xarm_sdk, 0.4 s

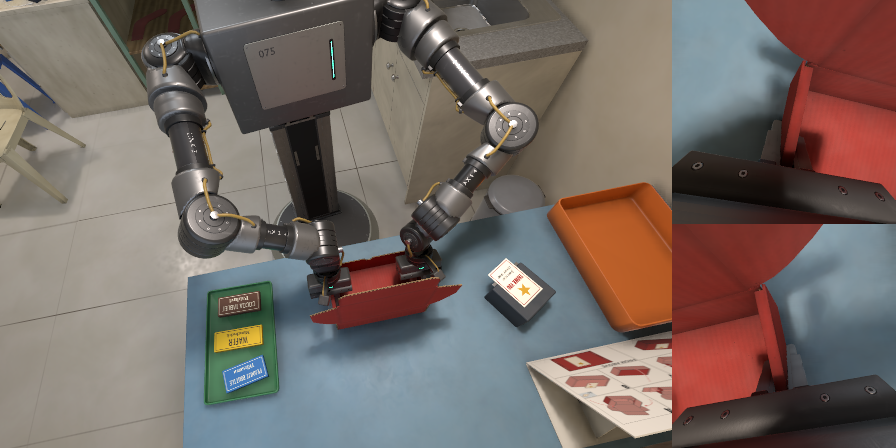R 536 -79 778, 35 -4 -93, -12 -99 0, 10. L 565 159 779, 36 -4 -93, -12 -99 0, 9. Base. Camera 810 -104 1717, -48 10 -87, 31 95 -6
right.set_servo_cartesian([535.7, -79.2, 777.7, -179.8, -20.9, -7.3])
right.set_gripper_position(75)
left.set_servo_cartesian([565.5, 159.0, 778.8, -179.9, -21.5, -6.9])
left.set_gripper_position(72)
base.move(0.0, 0.0, 0.0)

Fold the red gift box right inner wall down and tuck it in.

right.set_servo_cartesian([540.3, -81.3, 779.5, -180.3, -24.0, -7.0])
right.set_gripper_position(229)
left.set_servo_cartesian([568.2, 158.1, 780.5, -180.0, -24.1, -6.9])
left.set_gripper_position(235)
